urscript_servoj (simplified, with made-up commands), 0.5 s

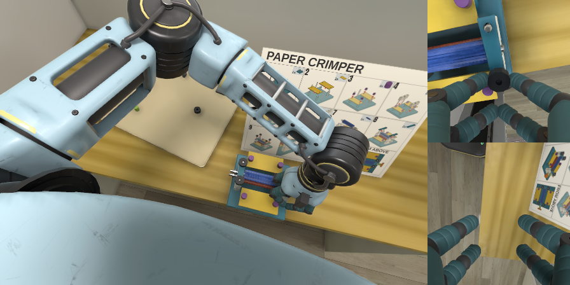R joints 101 91 -76 131 106 -109 28, 323 -343 305, 0 0 -100, 97 24 0, 40, tips 19 -28 131, 19 28 131, -19 28 131, -19 -28 132. L joints 92 -8 -108 98 -86 71 8, 270 -114 97, -8 1 -100, -11 -99 0, 17, tips 19 17 130, 19 -17 130, -19 -7 127, -19 6 127. Torso joints 762. Base. Head 19 63. Camera 113 17 601, 43 15 -89, 33 -94 0
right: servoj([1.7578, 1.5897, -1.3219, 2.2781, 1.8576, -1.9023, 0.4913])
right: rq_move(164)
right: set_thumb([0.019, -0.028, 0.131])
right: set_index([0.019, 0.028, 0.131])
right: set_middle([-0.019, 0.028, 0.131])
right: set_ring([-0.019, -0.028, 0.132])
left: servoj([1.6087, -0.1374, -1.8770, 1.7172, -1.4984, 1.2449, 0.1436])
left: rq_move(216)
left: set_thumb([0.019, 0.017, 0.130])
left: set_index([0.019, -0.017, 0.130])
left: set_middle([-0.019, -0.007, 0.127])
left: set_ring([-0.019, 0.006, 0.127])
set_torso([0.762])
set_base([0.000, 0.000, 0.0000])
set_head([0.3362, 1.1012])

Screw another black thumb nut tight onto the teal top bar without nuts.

right: servoj([1.7573, 1.5880, -1.3221, 2.2775, 1.8572, -1.9022, 0.4922])
right: rq_move(165)
left: servoj([1.6165, -0.1383, -1.8825, 1.7134, -1.5368, 1.3259, -1.1917])
left: rq_move(249)
left: set_thumb([0.018, 0.006, 0.127])
left: set_index([0.019, -0.002, 0.124])
left: set_middle([-0.019, -0.002, 0.125])
left: set_ring([-0.019, 0.002, 0.125])
set_base([0.000, 0.000, -0.0002])
